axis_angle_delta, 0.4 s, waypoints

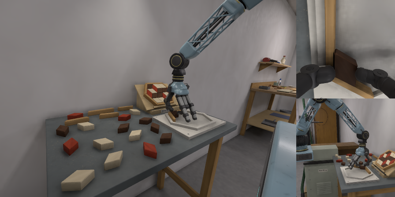R 576 -281 44, -3 -1 -100, -99 14 3, 30, tips 0 -28 158, 30 106 170, 0 25 161, -30 111 168. Base. Camera 183 343 295, 68 -69 -24, -70 -71 7

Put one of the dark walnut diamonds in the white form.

position: 0.0 0.0 0.0; gripper: 3.2; thumb: 0.0 -0.1 0.0; index: 0.0 0.0 0.0; middle: 0.0 0.1 0.0; ring: 0.0 -0.1 0.1
